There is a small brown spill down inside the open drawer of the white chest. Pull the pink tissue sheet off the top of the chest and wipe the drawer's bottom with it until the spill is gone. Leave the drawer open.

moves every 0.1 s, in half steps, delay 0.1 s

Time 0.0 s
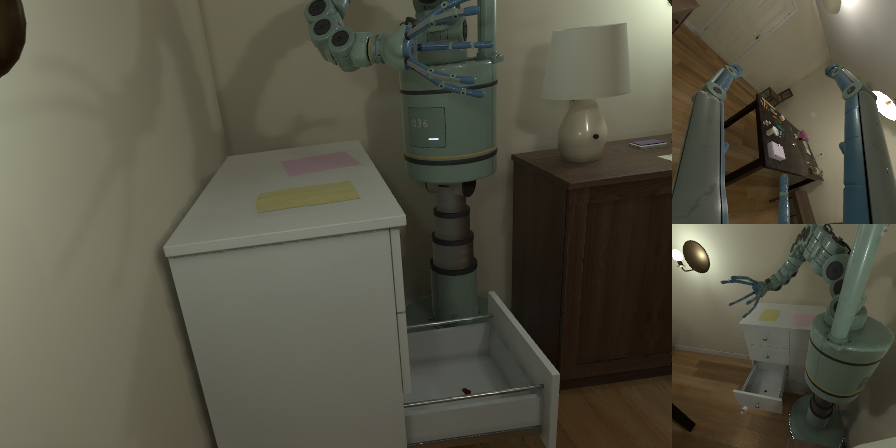C520 R569508495590507456456497410182t500400692i595469692m559581692r441581692l405469692e505463562

hold
R493502507502502502500t500506500i494502500m497495500r503495500l506502500
R482506516505504506500t500512500i489504500m493491500r507491500l511504500
R464512536509508511500t500511500i489503500m493491500r507491500l511503500
R446520554516514516500t500508500i490503500m494491500r506491500l510503500
R433522568520518520500t500505500i490503500m494491500r506491500l510503500
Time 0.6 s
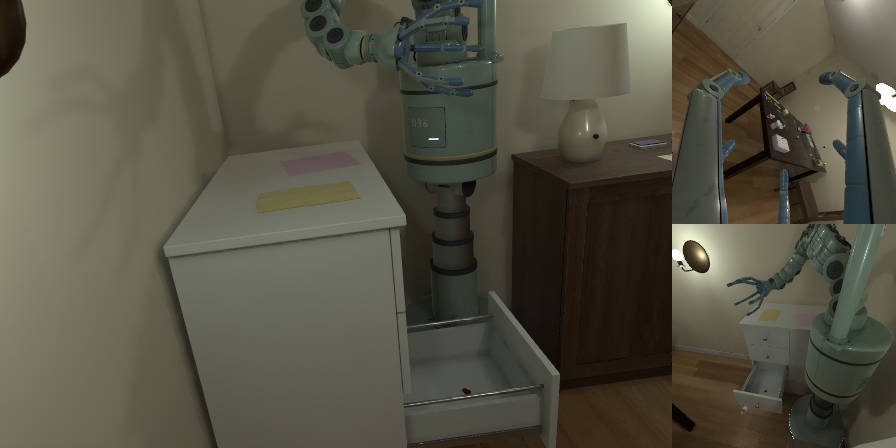C520 R561511501586516451451500413159t500414692i581474692m550569692r450569692l419474692e501459572

R426524573523520524500t500505500i490503500m494491500r506491500l510503500
R427526570525522521500t500506500i490503500m494491500r506491500l510503500
R429524570524522519500t500508500i490503500m494491500r506491500l510503500
R431524568524522519500t500508500i490503500m494491500r506491500l510503500
R431524566526522519500t500509500i489503500m493491500r507491500l511503500
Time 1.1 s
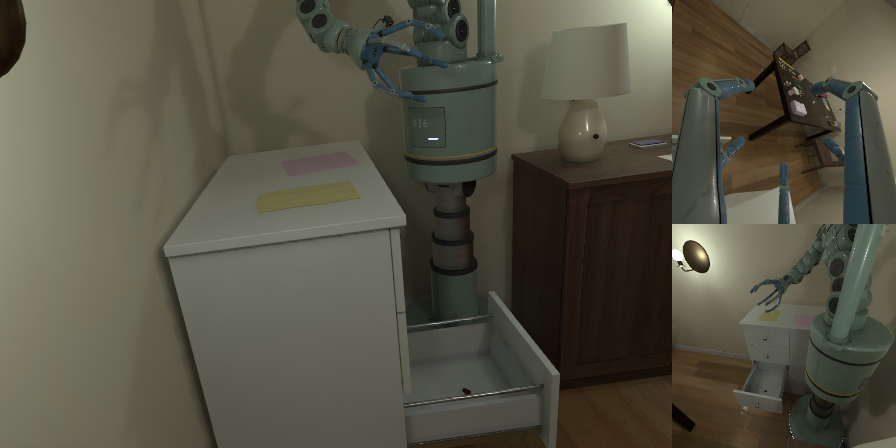C520 R541520519568542440433505426127t500425692i564479692m539554692r461554692l436479692e498446597

R437524565526522515500t500509500i496501500m497497500r503496500l504501500
R434524562526524515500t500509500i496501500m497496500r503496500l504501500
R436522561526524513500t500509500i497501500l503501500
R438524561527526511500t500503499i490503499m494491499r506491499l510503499
R438522559527526511500t500519498i467511495m480473495r520473495l533511495
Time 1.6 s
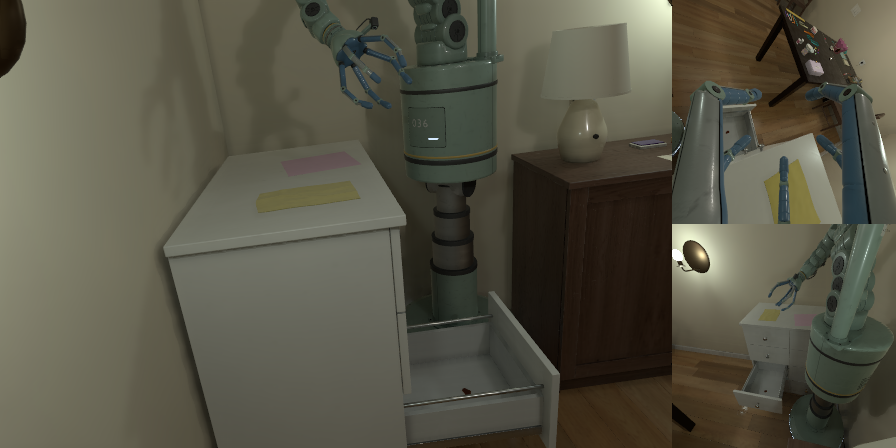C520 R523527536548563439417511446104t500439692i554482691m533546691r467546691l445482691e502436611

R438522557527526511500t500502500i501500500m501502500r499502500l499500500
R438524557527526509500
R438524557527526507500i518494502e515472494
R440522557527526507500e515474488
R442524555527528507500e510480485
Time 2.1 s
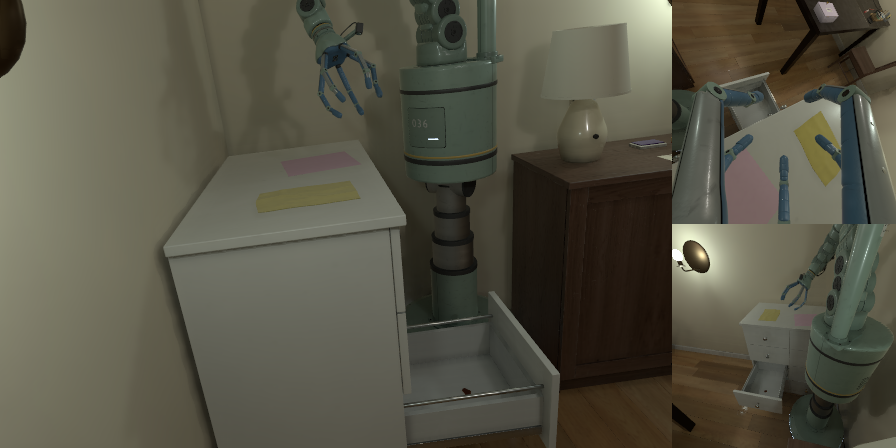C520 R505534552528580446405514471104t500441692i555482692m534547691r466547691l445482691e506429613

R440524555527528505500
R436524555529528505500l499500500
R437528553531526505500
R441534551531526505500
R447544548531524505500
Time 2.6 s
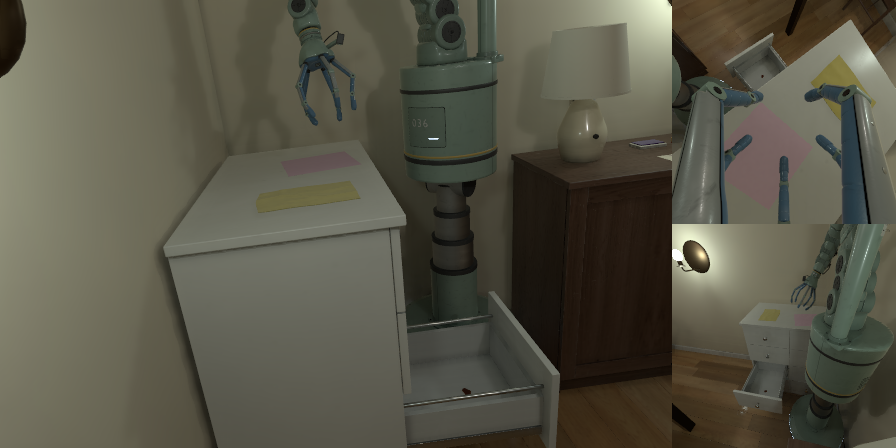C520 R488542567514592463401515499105t500441692i556482692m534547691r466547691l444482691e505427606

R452556541533520504500
R459568533533516508500
R468578522533514510500
R483580514531510511500
R492574505527504511500
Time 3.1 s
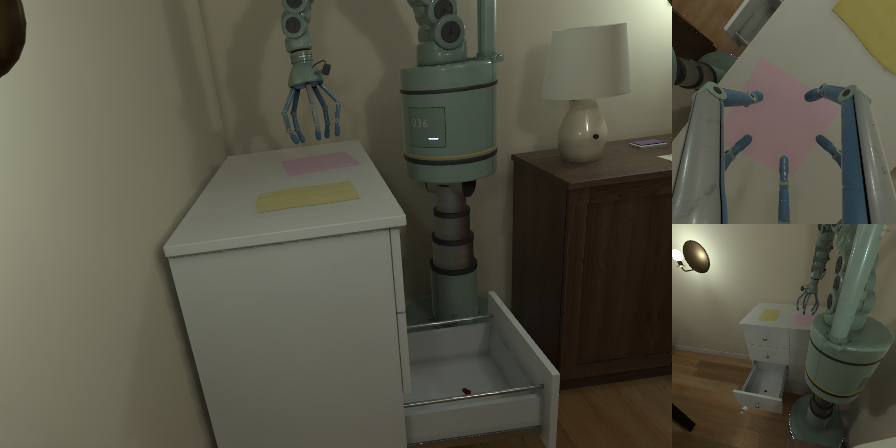C520 R477561577505599489402507517105t500441692i556482692m534547691r466547691l444482691e501438589

R500556500521502508500
R504538500513500507500
R502520498507500505500
hold
R502502500
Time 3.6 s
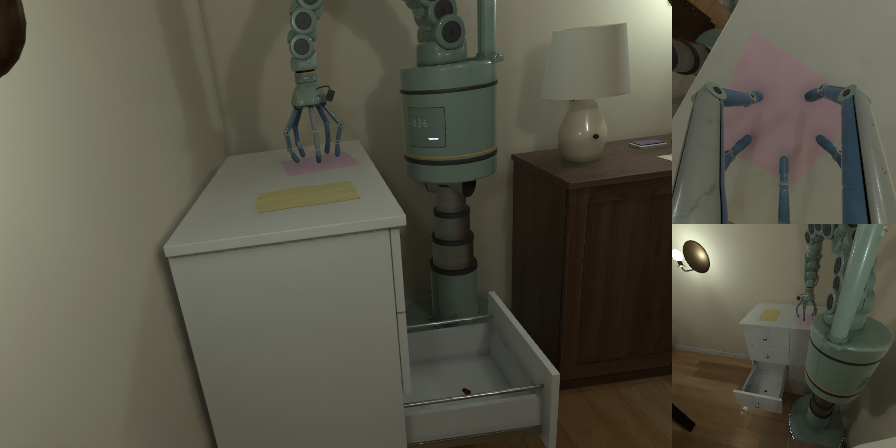C520 R477570577500600500402500518105t500441692i556482692m534547691r466547691l444482691e503446579

hold
hold
R500502498
R500508500
R500510500
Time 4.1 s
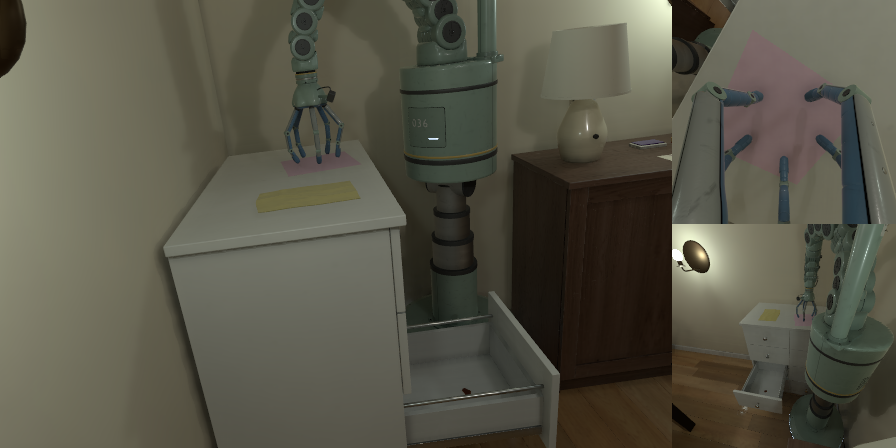C520 R477571577500600500402500518105t500441692i556482692m534547691r466547691l444482691e503446579

R500512500
R500512500
R500512500
R500512500
R500512500
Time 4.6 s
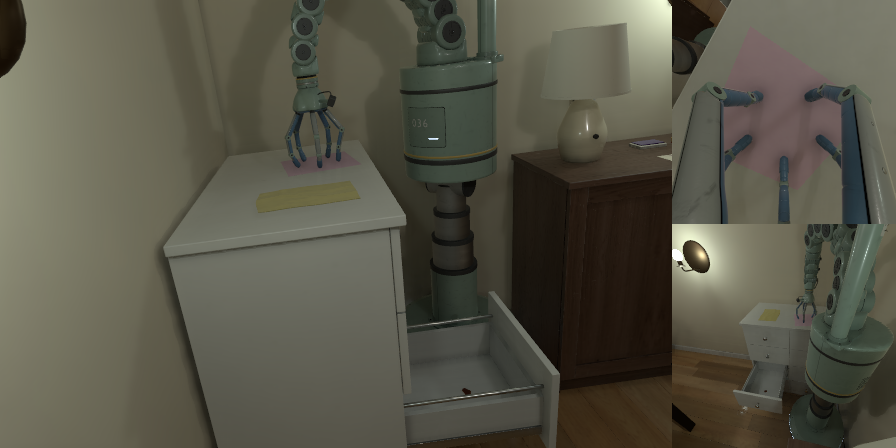C520 R477573577500600500402500518105t500441692i556482692m534547691r466547691l444482691e502448579

R500500500
hold
hold
hold
hold
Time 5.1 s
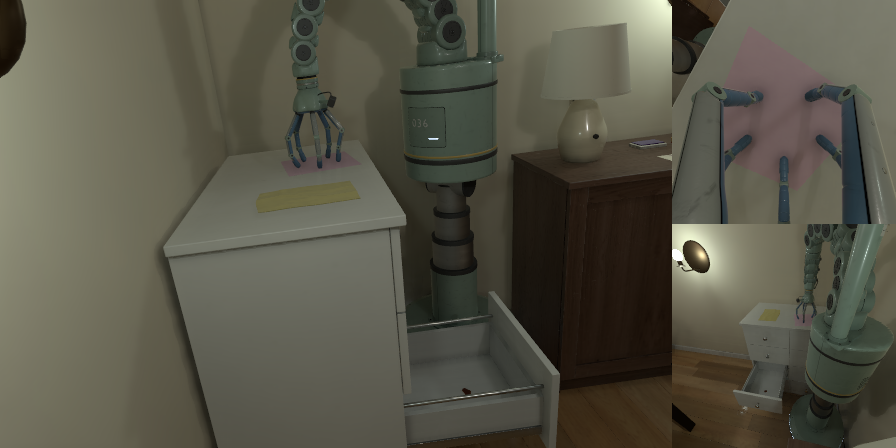C520 R477573577500600500402500518105t500441692i556482692m534547691r465548691l444482691e502448579

hold
hold
R500502500
Rt500502500i499500500m499499500r501499500l502501500
Rt500507500i493502500m496494500r504494500l507502500
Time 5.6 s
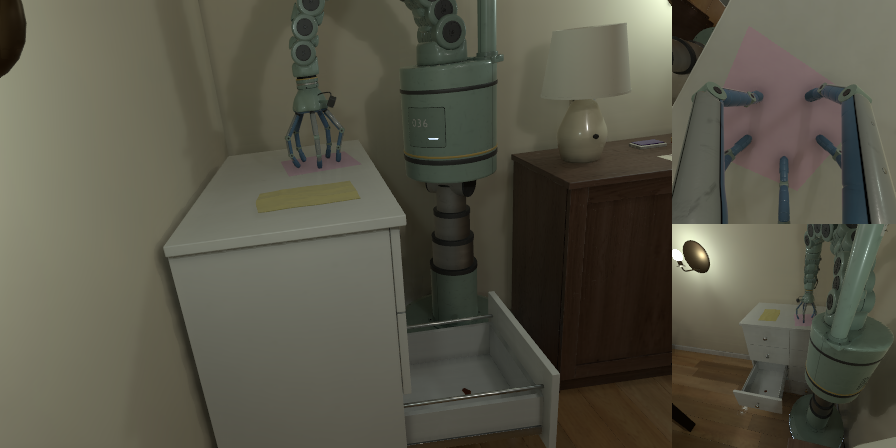C520 R477573577500600500402500518105t500442692i556482692m534547691r465547691l444482691e502448579

Rt500512500i489504500m493490500r507490500l511504500
Rt500512500i489504500m493490500r507490500l511504500
Rt500512500i489504500m493490500r507490500l511504500
R500504500t500510500i488504500m493491500r507491500l511504500
Rt500506499i491503499m495493499r505493499l508503499
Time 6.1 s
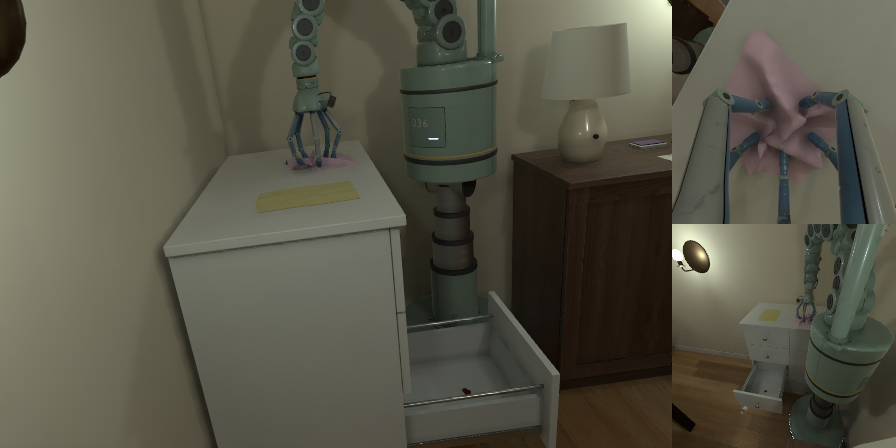C520 R477573577500600500402500518068t500461692i540487692m524533691r476533691l461487691e502448579

Rt500515496i480507495m488483495r512483495l520506495
Rt500523494i471509491m482475491r518475491l529510491
Rt500521495i474508492m484478492r516478492l526509492
Rt500515497i482506495m489485495r511485495l518506495
R500502500t500511498i488504498m493490498r507490498l512504498
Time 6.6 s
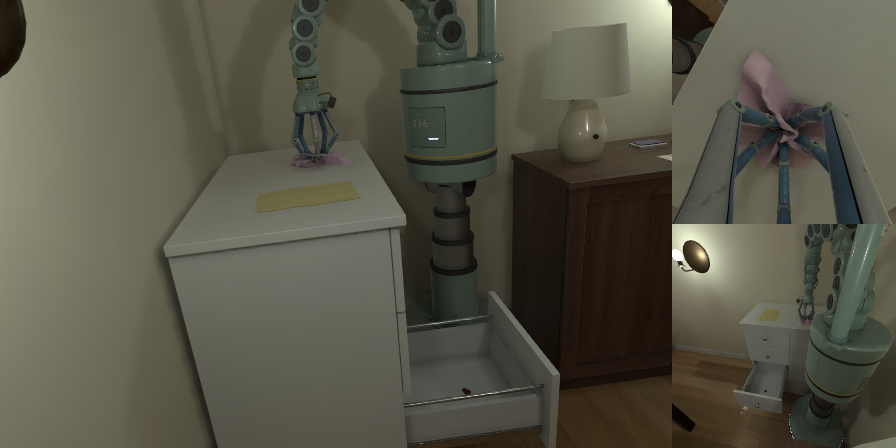C520 R477574577500600500402500518009t500488685i510497684m506508684r494508684l490497684e502449579

R500504500t500509498i487504496m492488496r508489496l513504496
Rt500510498i485505495m490487495r510487495l515505495
Rt500510497i484505494m490486494r510486494l516505494
R500502500t500511496i483506493m489485493r511485493l517506493
Rt500512495i481506492m488484492r512484492l519506492
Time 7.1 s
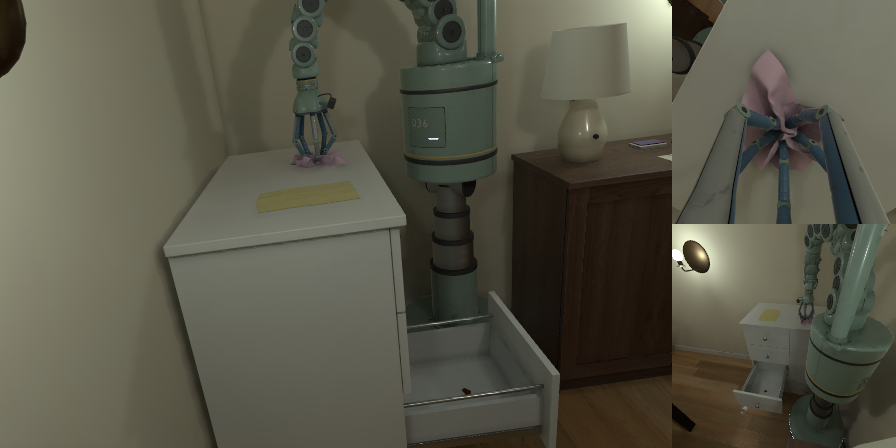C520 R477574577500600500402500518006t500491687i510497687m505507687r494508687l491497687e501449579

Rt500513495
R500504500m488483491
Ri480506491r512483491l520506491
Rt500514495
hold
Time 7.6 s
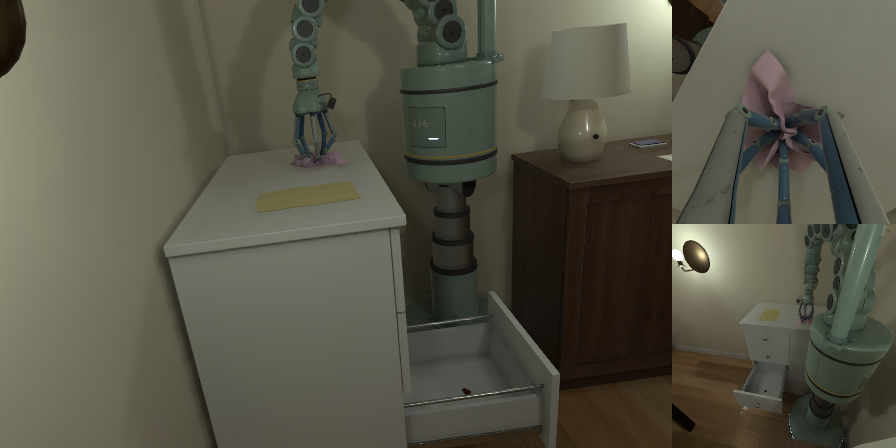C520 R477574577500600500402500518006t500491688i509497687m505507688r494508687l491497687e501449579

Rm487482491r513482491
Rt500514494i479507491l521507491
R500504502m487482490
Rt500515494m486481490
Ri478507490r514481490l522507490
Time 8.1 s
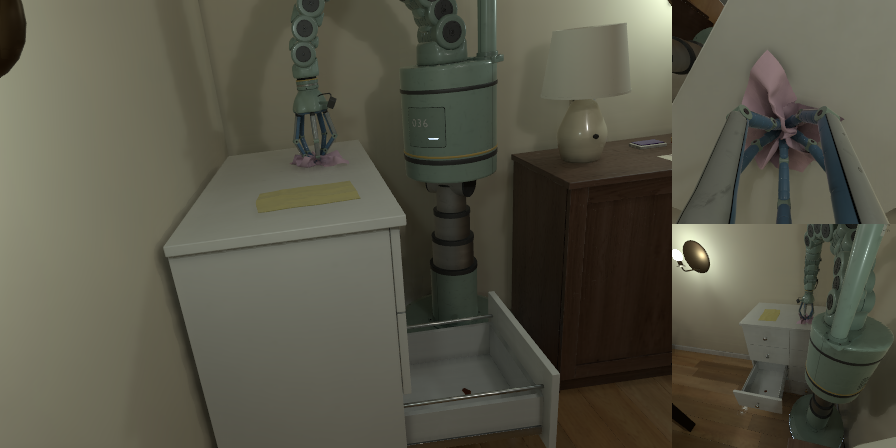C520 R477574577500600500402500518006t500491689i509497688m505507688r494508688l491497688e501449579

hold
Rt500516493i477507489
Rm486480489r514480489l523507489
hold
hold
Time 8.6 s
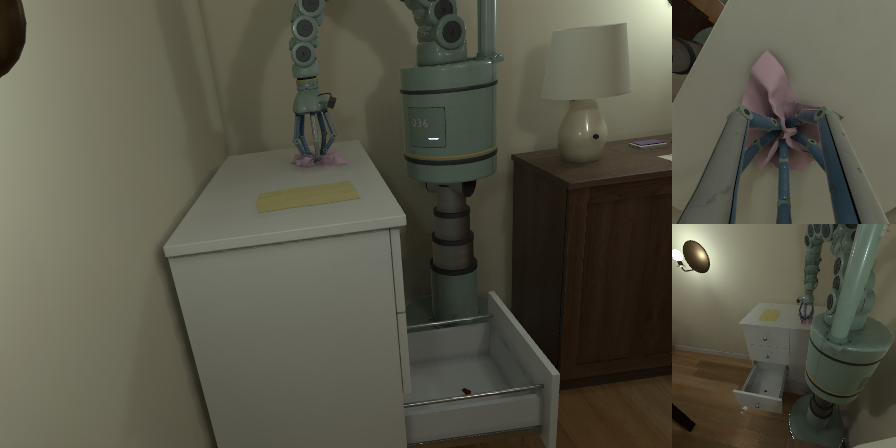C520 R477574577500600500402500518006t500491689i509497689m505507689r494508689l491497688e501449579

hold
hold
hold
hold
hold
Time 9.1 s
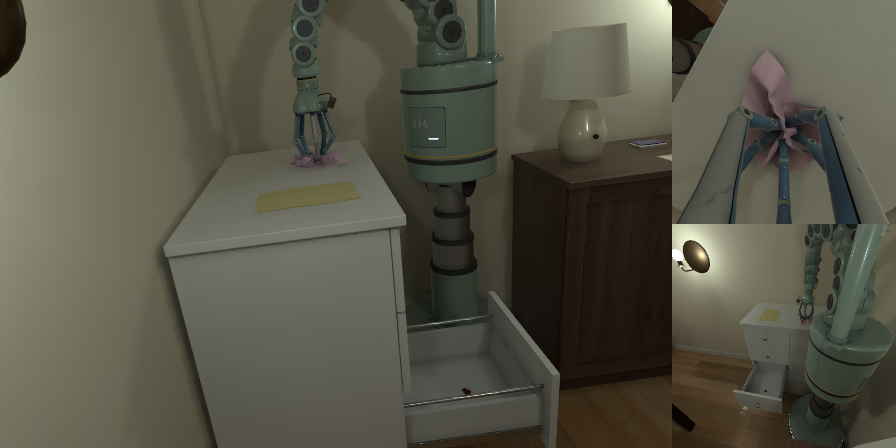C520 R477574577500600500402500518006t500491689i509497689m505507689r494508689l491497688e501449579

hold
hold
hold
hold
hold
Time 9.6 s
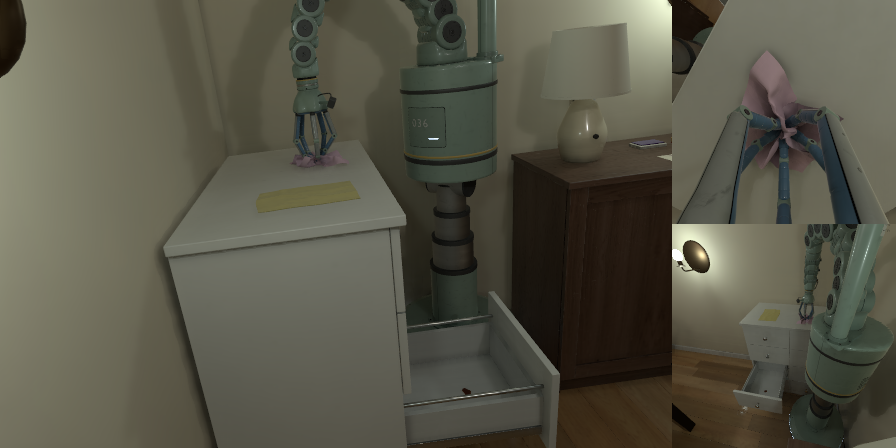C520 R477574577500600500402500518006t500491689i509497689m505507689r494508689l491497688e501449579

hold
hold
hold
hold
hold
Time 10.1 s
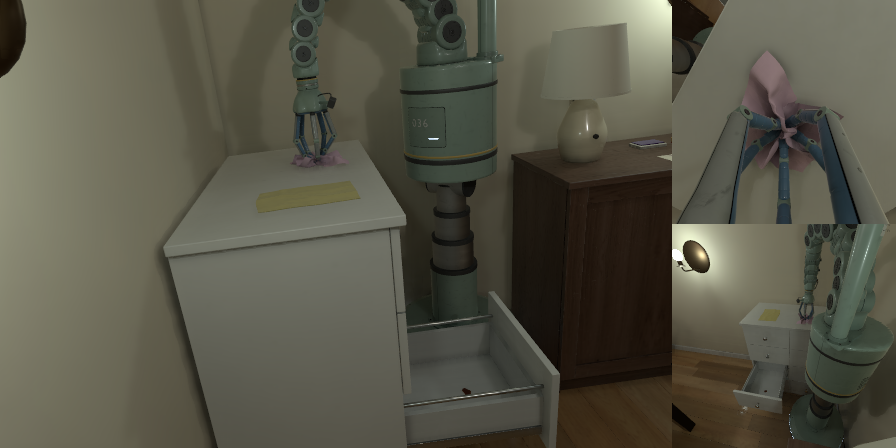C520 R477574577500600500402500518006t500491689i509497689m505507689r494508689l491497688e501449579

hold
hold
hold
hold
hold
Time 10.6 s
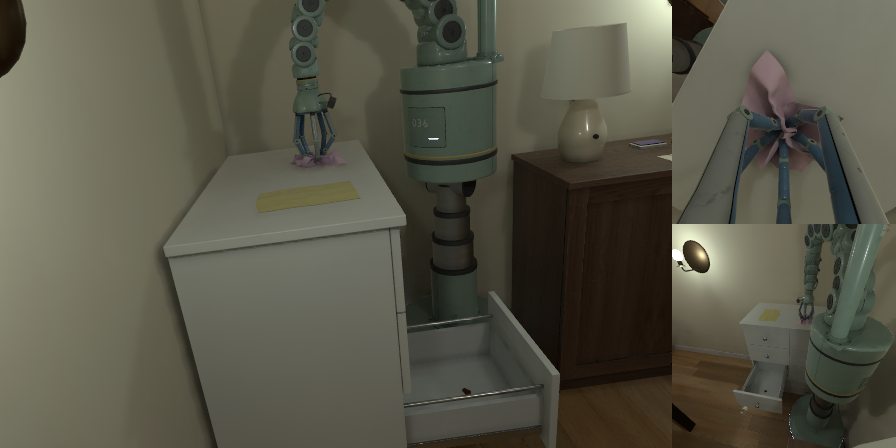C520 R477574577500600500402500518006t500491689i509497689m505507689r494508689l491497688e501449579

hold
hold
hold
hold
hold
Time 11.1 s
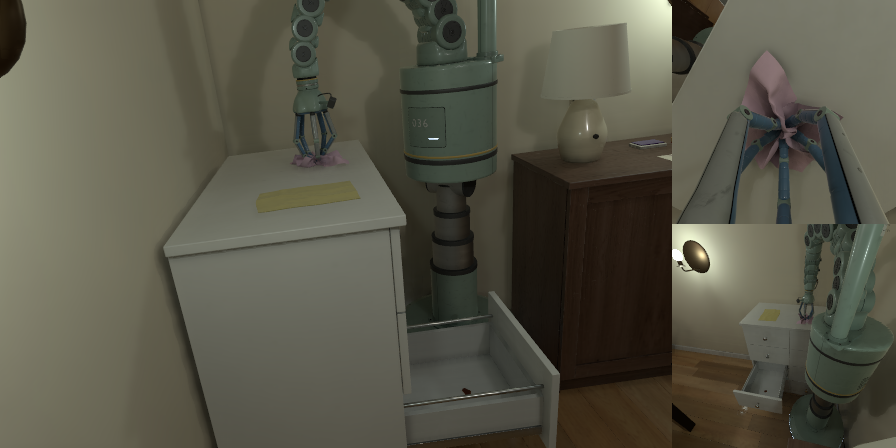C520 R477574577500600500402500518006t500492689i509497689m505507689r494508689l491497688e501449579

hold
hold
hold
hold
hold
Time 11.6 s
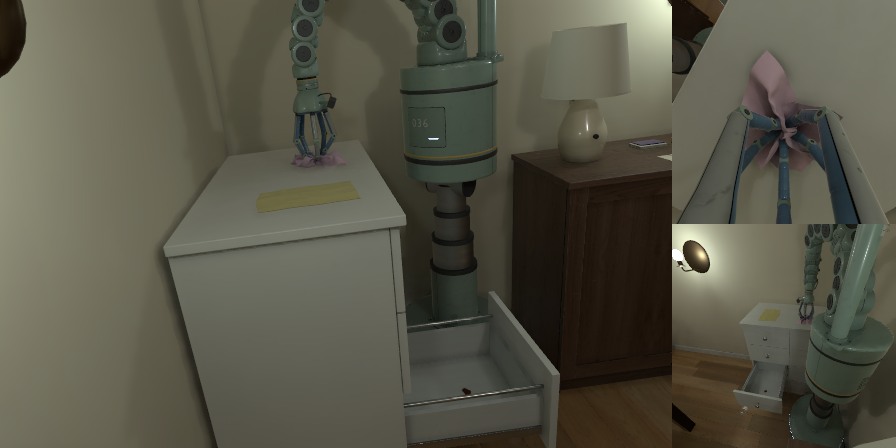C520 R477574577500600500402500518006t500492689i509497689m505507689r494508689l491497688e501449579

hold
hold
hold
hold
hold
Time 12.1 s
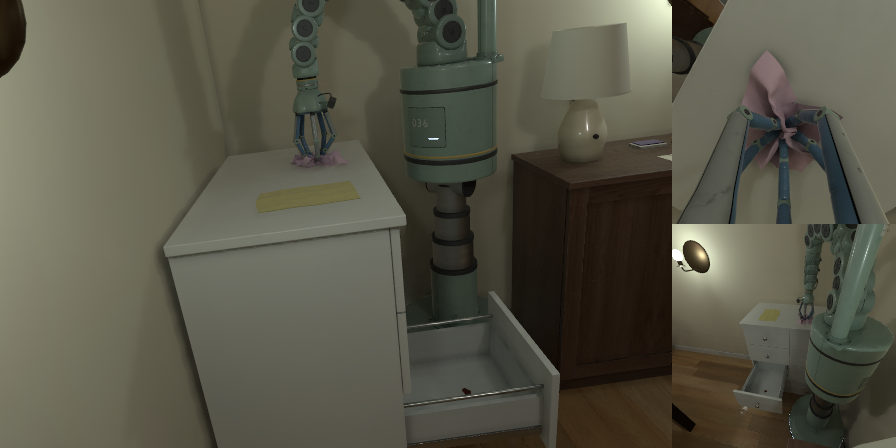C520 R477574577500600500402500518006t500492689i509497689m505507689r494508689l491497688e501449579

hold
R502496496500500502500
R505488489501500506500
R510470477502502514500
R512452466502502520500
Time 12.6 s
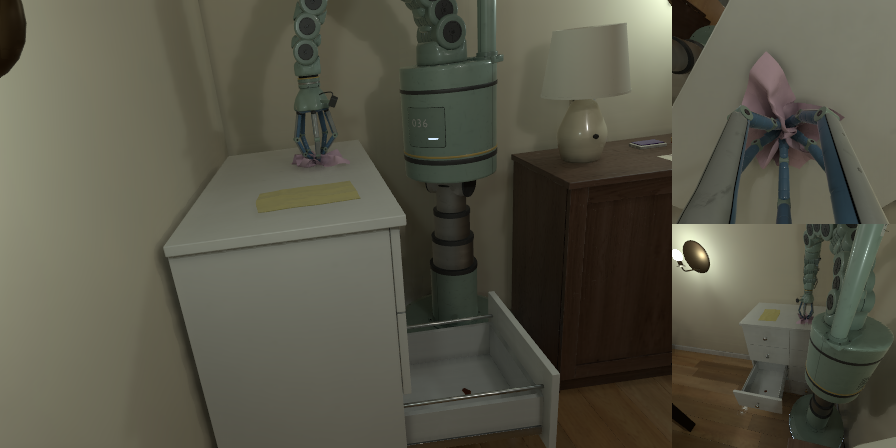C520 R478571575495600500402495518006t500492689i509497689m505507689r494508689l491497688e506446577

R517432454501504528500
R522426445500504532500
R525424431496502535500
R527432421494500533500
R528448410491500531500
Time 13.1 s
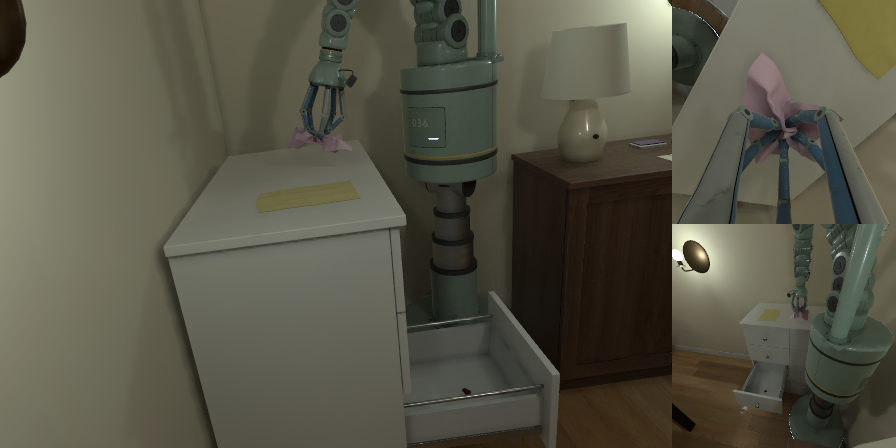C520 R482552559467594496407468521006t500492689i509497689m505507689r494508689l491497689e535433566

R531464402489498527500
R531478398487496524500
R533490398484496520500
R531496398482496518500
R531498398480494516500
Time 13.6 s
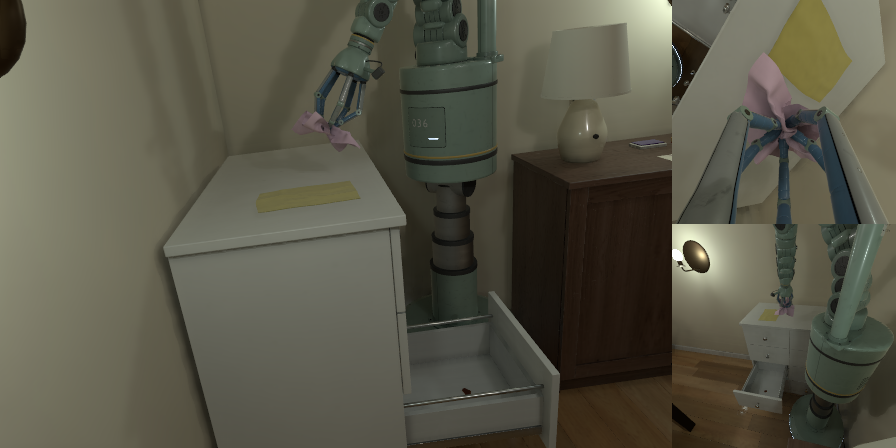C520 R489546532448584484415453524006t500492689i509497689m505507689r494508689l491497689e559437554

R535498400479494514500
R539500399477496515500
R545504400477496513500
R550506406475496511500
R559510413475496507500
